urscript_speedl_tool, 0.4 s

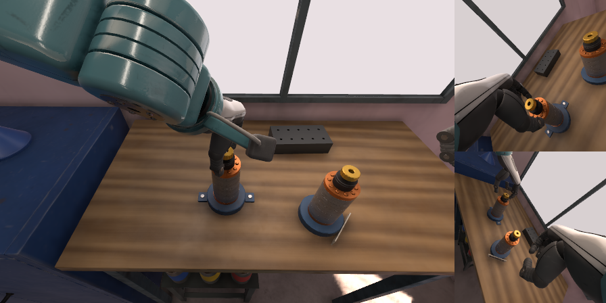R 288 191 138, 0 100 0, -49 0 87, 5, tips 18 33 106, 18 62 107, 6 43 74. L -2 250 230, -1 100 0, -36 0 -93, 31, tips 15 -16 124, 14 -81 125, 6 -43 74. Base. Head 1 46. Camera 1266, 0 72 69, 100 0 0

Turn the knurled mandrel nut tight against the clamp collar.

speedl(in_tool([0.000, 0.000, 0.000, 0.00, 0.00, 0.00]), a=5) # right
rq_move(242) # right
set_thumb([0.000, 0.000, 0.000]) # right
set_index([0.000, 0.000, 0.000]) # right
set_middle([0.000, 0.000, 0.000]) # right
speedl(in_tool([0.011, -0.020, 0.000, 0.00, 0.00, -0.01]), a=5) # left
rq_move(176) # left
set_thumb([0.000, 0.000, 0.000]) # left
set_index([0.001, 0.003, 0.000]) # left
set_middle([0.000, 0.000, 0.000]) # left
set_base([0.000, 0.000, 0.000])
set_head([0.00, 0.00])
